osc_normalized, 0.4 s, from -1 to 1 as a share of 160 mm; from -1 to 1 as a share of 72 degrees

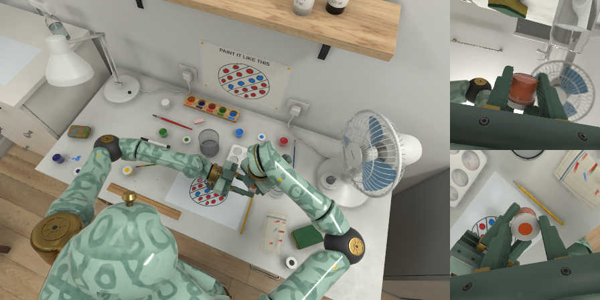R 495 -128 919, 0 -1 -100, -51 -86 0, 37. L 493 -124 881, 9 -98 -18, 100 9 -1, 31. Base. Camera 204 -147 1700, 42 18 -89, 42 -91 1

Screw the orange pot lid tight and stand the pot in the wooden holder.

[0.003, -0.001, 0.003, 0.000, 0.000, 0.000, 0.51, 0.000, 0.000, 0.000, 0.000, 0.000, 0.000, 0.60, 0.000, 0.000, 0.000]
